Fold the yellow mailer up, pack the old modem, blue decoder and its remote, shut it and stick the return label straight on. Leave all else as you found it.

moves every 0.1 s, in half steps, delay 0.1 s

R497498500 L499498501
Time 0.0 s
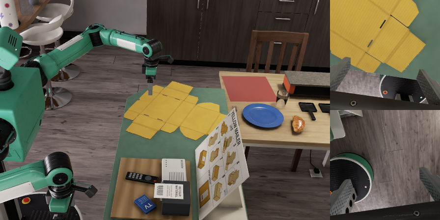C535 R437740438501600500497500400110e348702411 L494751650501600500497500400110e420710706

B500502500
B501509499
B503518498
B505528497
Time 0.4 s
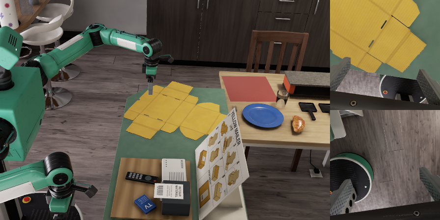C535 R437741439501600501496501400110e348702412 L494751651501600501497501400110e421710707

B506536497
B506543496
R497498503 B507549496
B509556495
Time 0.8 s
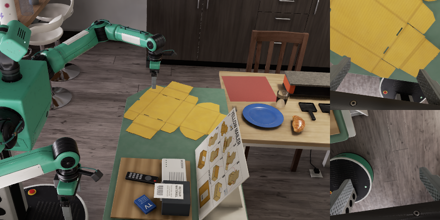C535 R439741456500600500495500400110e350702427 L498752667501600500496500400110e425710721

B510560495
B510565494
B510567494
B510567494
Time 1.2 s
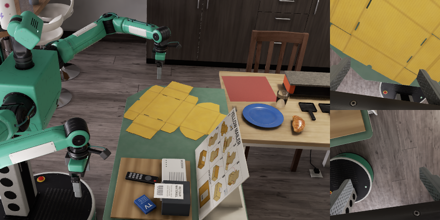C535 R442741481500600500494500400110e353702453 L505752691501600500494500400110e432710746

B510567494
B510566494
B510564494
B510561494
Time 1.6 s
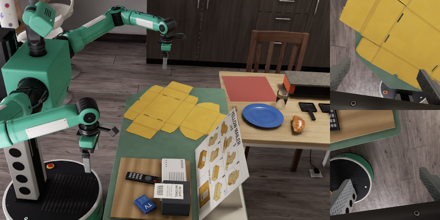C535 R446740509501600500492500400110e356702482 L513751717501600500492500400110e441710773

B509556495
B508549496
B506542496
B505534497
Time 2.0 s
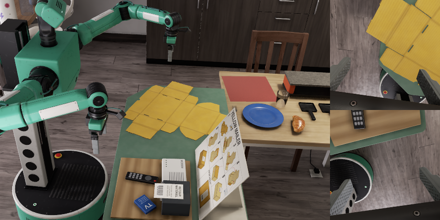C535 R450740531500600500490500400110e359702507 L520752739501600500491500400110e449710796

B504526498
B503517498
B501509499
hold
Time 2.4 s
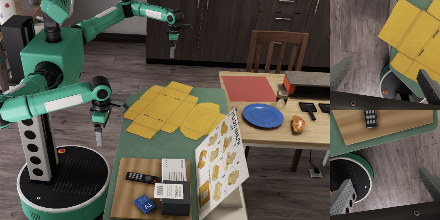C535 R451740540500600500490500401110e361702518 L523752747501600500490500400110e453710807

hold
hold
L499500501
hold
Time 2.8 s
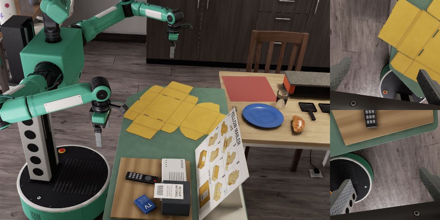C535 R451741540501600500490500401110e361702519 L522751747501600500490500400110e453710808

hold
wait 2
R497500503
R499504513504504499500e500498500
R500510525513508496500e497502500
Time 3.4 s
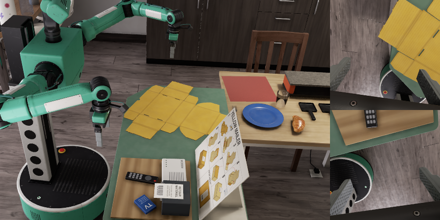C535 R451740540501600500490500401110e361702519 L522752747501600500490500400110e453710808

R501516538521512496500e493506499
R503520554528516494500e492512497
R506522568537522494500e490518496
R506520582547530496500e490524496
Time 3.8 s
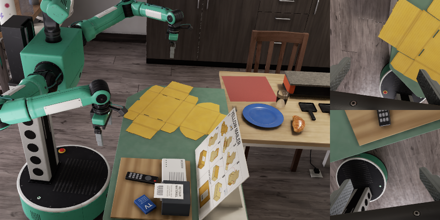C535 R452744548504599515481515403110e359704519 L522752747501600500490500400110e453710808

R507514595552534498500e490524496
R509506605559538503500e492530494
R510494612566544510500e493538493
R513482612571546517500e496540493
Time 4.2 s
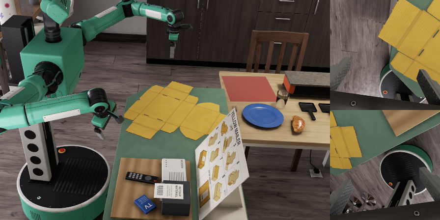C535 R454748568513586549458550424110e356708518 L522751747501600500490500400110e453710808

R514470607575548524500e497538494
R517460599578548532500e503540494
R520456588578546541500e504540493
R523456573575542547500e507536493
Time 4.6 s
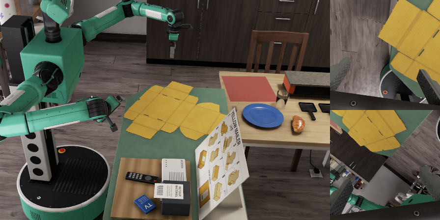C535 R457742591524552582428566479110e355716517 L522751747501600500490500400110e453710808

R526458562575540552500e511532494
R527464549569536555500e514530494
R527472538564532558500e517528494
R524480530557528556500e518524496
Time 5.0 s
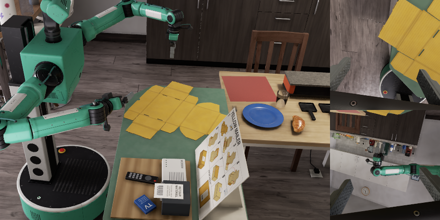C535 R463734605539516591410529533110e357723516 L522752747501600500490500400110e453710808

R521490521550522552500e516518496
R517498517543518545500e517514497
R516504513534516540500e514512497
R511504511527512532500e514510497
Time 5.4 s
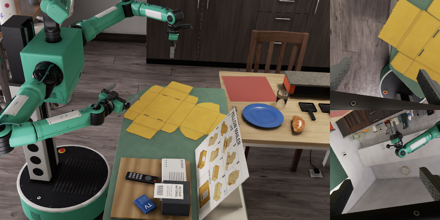C535 R468732610551500586417477550110e360727515 L522752747501600500490500400110e453710808

R506504508517508523500e511506497
R501502504510504513500e507504499
R499500501
hold
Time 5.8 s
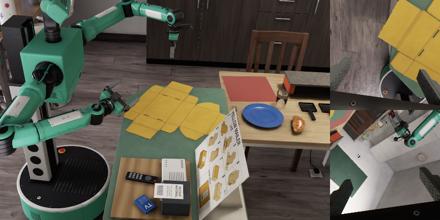C535 R470733611557498582427454550110e361728515 L522752747501600500490500400110e453710808

R499498501500500500500
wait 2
R499498501500500500500
R501496504504502504500
R509494508510502510500
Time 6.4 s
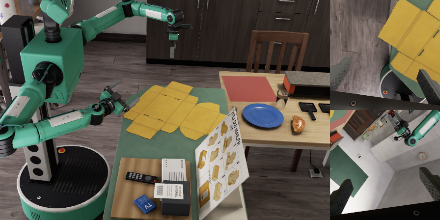C535 R470733611557498582427453550110e362728515 L522752747501600500490500400110e453710808

R516490516514502514500
R521490521518504521500
R526490525521506527500
R528490531526506531500e555508498 Le503502497
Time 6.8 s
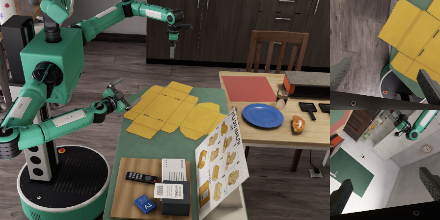C535 R474732614560496580434440546110e367731514 L522752747501600500490500400110e453710808

R530492538527504538500e565502500
R533496547528504545500e575496504 Le503502497
R531504554526504548500
R526512557521504552500
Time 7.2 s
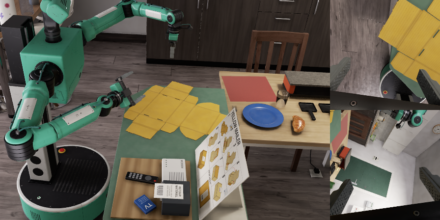C535 R481731622563497577456416533110e380731515 L522752747501600500490500400110e453710808

R520520559517506557500
R513526561511508559500e585460522
R506536559507510561500e581446524
R497544554502514561500e578436532
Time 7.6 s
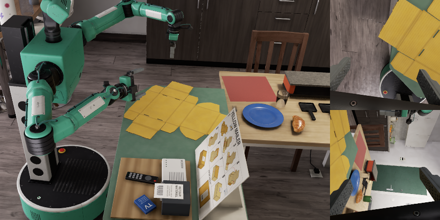C535 R486735636564515575498402521110e398726518 L522752747501600500490500400110e453710808

R490550544494518559500e571430534
R484552530489522557500e562420539
R480552514483526554500e552416541
R477552500480528548500e543416545
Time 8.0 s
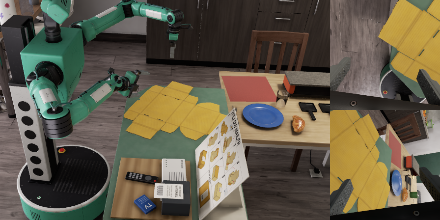C535 R485746645560545566543412520110e413711525 L523751747501600500490500400110e453710808

R475548486477530542500e533414547
R474540475475532537500e524418547
R474532466475534531500e517424545
R476524462477532525500e509430542
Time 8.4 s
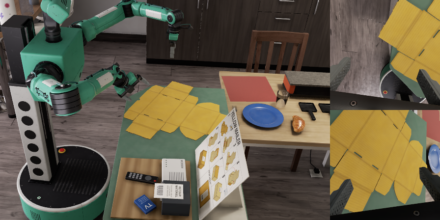C535 R480757643553573543574435519110e419693535 L522752747501600500490500400110e453710808

R477516460479530518500e504438538
R480512463480526514500e503450534
R484506468483520511500e500462528
R489502475489516509500e500472520
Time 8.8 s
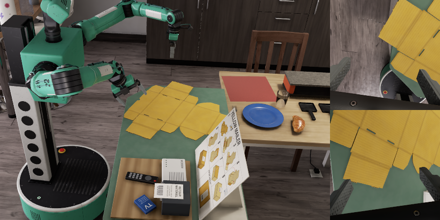C535 R475761635548586519586450510110e420679543 L522752747501600500490500400110e453710808

R491500486493510504500e503484511
R496500493e504494507
hold
hold
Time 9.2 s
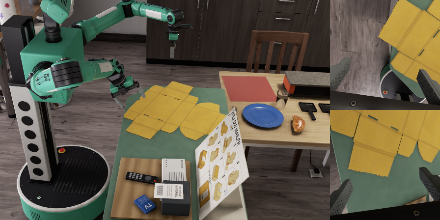C535 R474762631546588510588454506110e419675546 L522752747501600500490500400110e453710808

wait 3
R497498500
hold
hold
R499518538500508506460 L500508483497514497490
R503538576497518511460 L504520465493530496500
R509548596496522513460e608482627 L507528462490536496500
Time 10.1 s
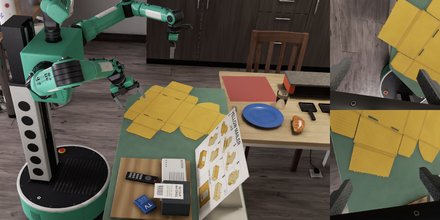C535 R473763634544589509589455504109e423674550 L522752746502600499486499401110e453711808

R509546596497522514473e595494626 L504528462490534496500
R504546592499520516500e584510617 L501522459492534494500
R502544589501522516500e575522609 L501520456493534496500
R502546589503524517500e568534602 L503522455493536496500
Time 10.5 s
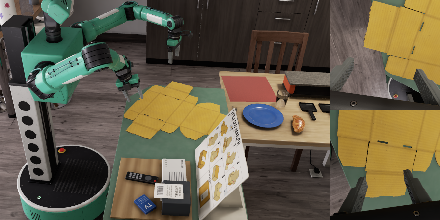C535 R475774655535594500593465490060e444672577 L524758737504600492460494408100e456714806

R503546591503524520500e560544593 L503524458490536496500
R504546592506524523500e554556585 L501526459490534496500
R503544591507524524500e548560573 L503524458492534494500
R500546585507522521500 L501522456492534494500
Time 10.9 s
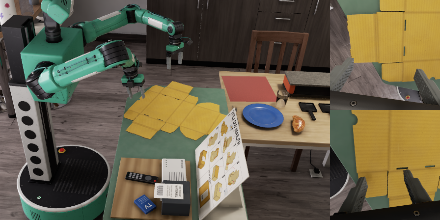C535 R476784676519598496594480471060e457681599 L526764728503599485437490423100e459718803

R502550575507520518500 L501522459493534496500
R502556549504514513500 L503522458492534494500
R500560523503508506500e518550530 L503524458490534496500e518516479
R497550506e511534517 L501522459490534496500
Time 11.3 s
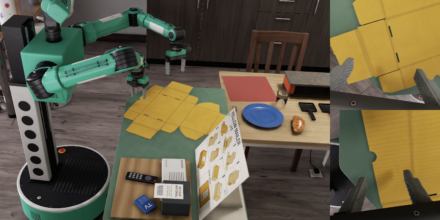C535 R477796692504600498590495457060e465695612 L527770719502598478419489443100e463722800

R497534500503500500500e509524508 L500522458492534494500
R497518497 L500524458493534496500
L501524459493534496500
R499502499 L503524460492534494500
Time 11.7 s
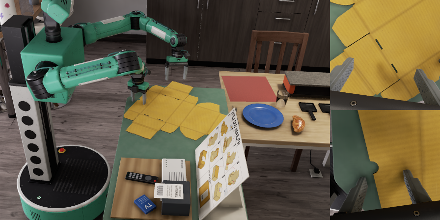C535 R476804693503600499590497456060e467699615 L528775710498596472406489467100e466725795

L503522460492534494500
L501522459490534496500
L500524458490534496500
L501524459493532496500
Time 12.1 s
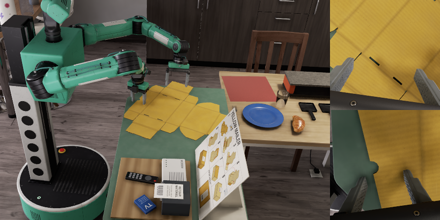C535 R476804693503600499590497456060e467700615 L529781701494594467401491494100e470730789

L501524459493534496500
L501522459492534494500e515518465
L501524462492534494500
L501526462492534494500
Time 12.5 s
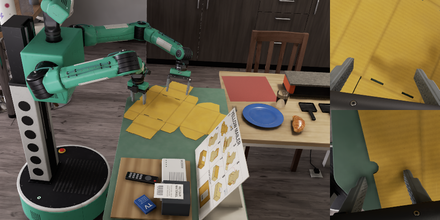C535 R476804693503600499590497456060e467700615 L529787693488592464402495520100e474735782

L501530462492532497500
L500546472494522497500
L499560484497512497500
L497558494e500524489
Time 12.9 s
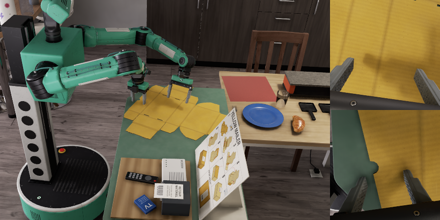C535 R476804693503600499590497456060e467700615 L530794685482591462409499542100e477741774

L497544497e500518492
L499522499
L497520500501500501500
hold
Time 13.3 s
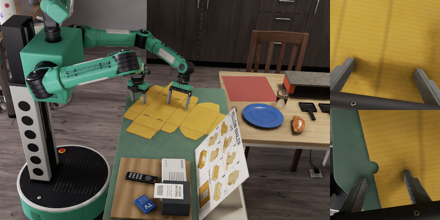C535 R476804693504600499590496456060e467700615 L530802685482590461410501544099e477744773

hold
R513500490499500499500
R524500482
R524500482499500499500
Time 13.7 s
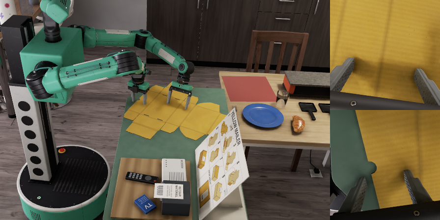C535 R478804692504600498590496456061e467700615 L530802685482590461410501544099e477745773

R514500489
R508500494
R508500494
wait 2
R508496494499500496500
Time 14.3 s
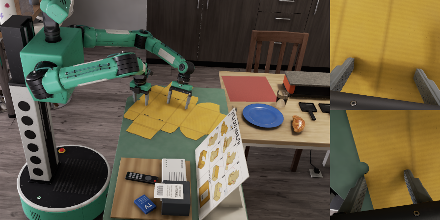C535 R480804691503600498590496456062e467701613 L530802685482590461410501544099e477745773

R508494494
R507490496
R507488496499500496500
R507488496
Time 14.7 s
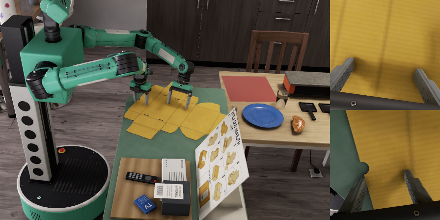C535 R480803690504600498590496456062e467700613 L531802685482590461410501543099e477745773

R507488496499500496500
R507486496
R508486494499500496500
R508486494
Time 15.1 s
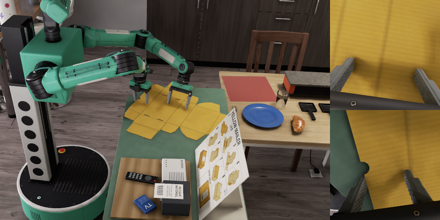C535 R480801690505600497590494456062e466699613 L531802685482590461410501543099e477745773

R510486496499500496500
R510486496497500494500
R510486496
R511484494499502496500e494484503
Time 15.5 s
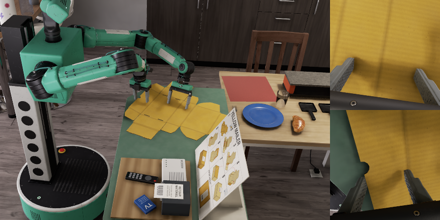C535 R480799690507600496590492457062e466697613 L531802685482590461410501543099e477745773

R513484493500502494500
R514484494499500493500
R516482493
R517482491
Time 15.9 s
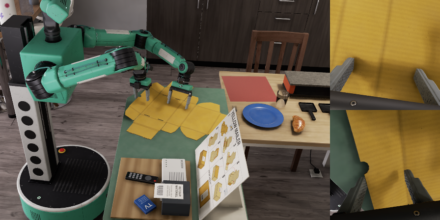C535 R481796690508600496590491457062e465694613 L531802685482590461410501543099e477745773

R517484491497502494500
R514490491
hold
hold
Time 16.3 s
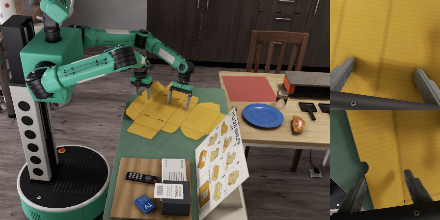C535 R482793689509599495589490456062e464693612 L531802685482590461410501543099e477745773

R510500496
R506500497499500493500
R490504504494500483500
R475510511487500473500
R472522514486500472500
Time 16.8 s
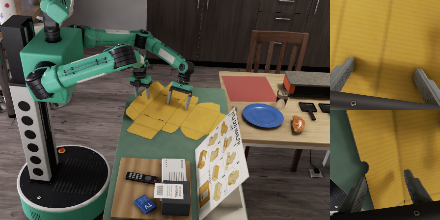C535 R482794690514599494589485457060e463691615 L531802685482590461410501543099e477745773

R477530511489500475500e493498566
R490526501490500482500e501516541
R501516496494500489500e507520516
R514508491497500494500e507514499
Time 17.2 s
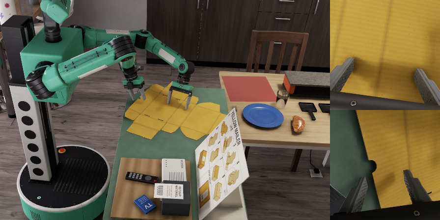C535 R477799692531594485584465459060e462689628 L531802685482590461410501543099e477745773

R520500489
R517484489
R511470491
R516466490
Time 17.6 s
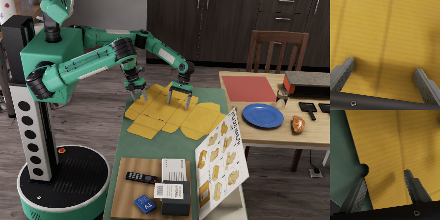C535 R480799690533593484583463459061e462690627 L531802685482590461410501543099e477745773

R521466487
R531466483501500501500
R542468477503500506500
R555478470506502508500
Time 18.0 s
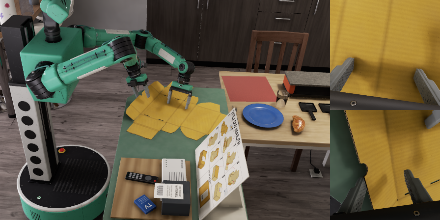C535 R484792689532593484584464459062e461687621 L531802685482590461410501543099e477745773

R564492467507502513500e510522448
R566506465509500514500e511530452
R565518466507500513500
R561528467504500510500
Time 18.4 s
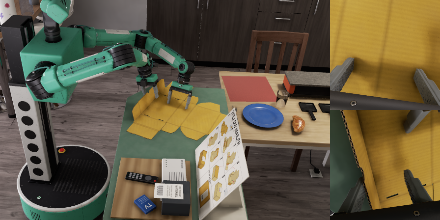C535 R496789683522597489587476457061e463691610 L531802685482590461410501543099e477745773

R552538473504500507500
R538544479503500503500
R527542484
R521542487
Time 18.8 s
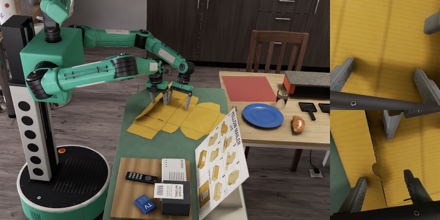C535 R506795678514599493589484457062e466700604 L531802685482590461410501543099e477745773

R520546489
R516544490e506514514
hold
hold
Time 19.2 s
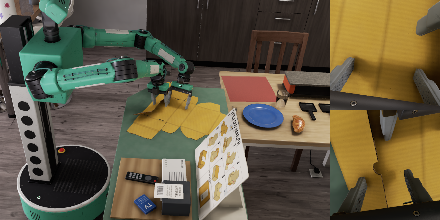C535 R507797677512599495589487457062e467702604 L531802685482591461410501544099e477745772

R510530493
R490500499494500489500
R466464503491500486500
R446436506493502487500e476430507
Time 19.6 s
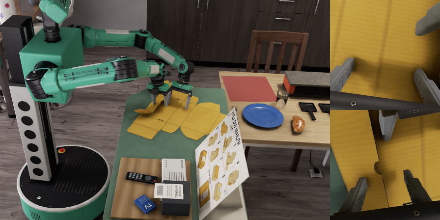C535 R506797677514599494589485457060e467701604 L531802685482590461410501544099e477745773

R438426506496500490500e472426503
R426440497
R415460486500500500500
R408480476503500506500e479468468
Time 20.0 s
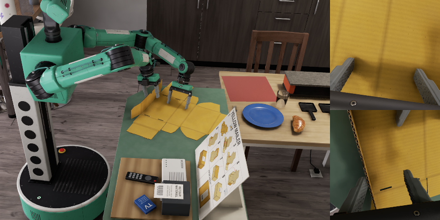C535 R493783678520597490588478457060e461687603 L531802685482590461410501544099e477745773

R404490472503500508500
R402494470503500508500
R404494469503500508500
R402496470504500510500e482484465
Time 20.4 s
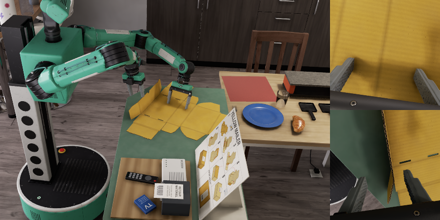C535 R473780672516598492588482457060e456681596 L531802685482590461410501544099e477745773

R408496473504500510500
R442496482
hold
hold
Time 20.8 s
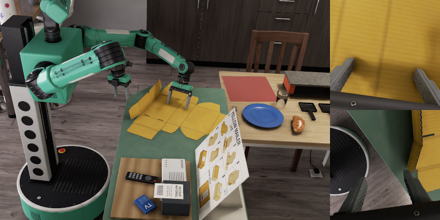C535 R455779667512599495589487457060e453678590 L531802685482590461410501544099e477745773

hold
hold
hold
R500502500
hold
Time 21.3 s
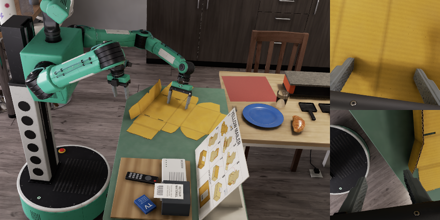C535 R455779667511599495589488457060e453678590 L531802685482590461410501544099e477745773

hold
hold
R503542492500500497500
R506582483499500496500e527538518
R520584475497498497500e527540510
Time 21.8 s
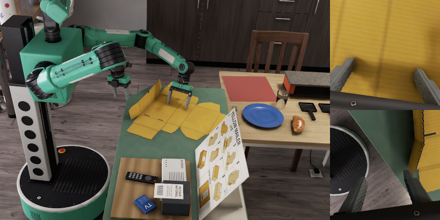C535 R456783666512599495589487457060e454680591 L531802685482590461410501544099e477745773

R534562469
R552534465500500497500
R564512467
R571502486
